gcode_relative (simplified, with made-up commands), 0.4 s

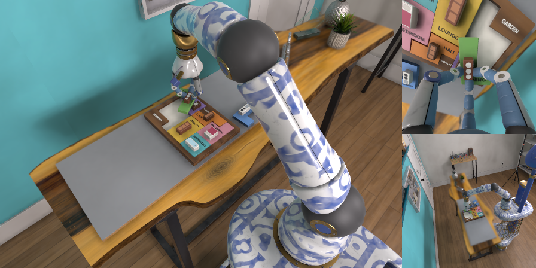R 581 -69 91, 0 0 -100, 100 -3 0, 15, tips 0 -18 145, 13 8 144, -12 7 143. Base. Camera 65 325 658, 49 -41 -77, -66 -75 -2

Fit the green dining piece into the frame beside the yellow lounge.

G91 G1 X-16.6 Y54.0 Z-8.2 A0.2 B0.7 C-23.5 S0.1
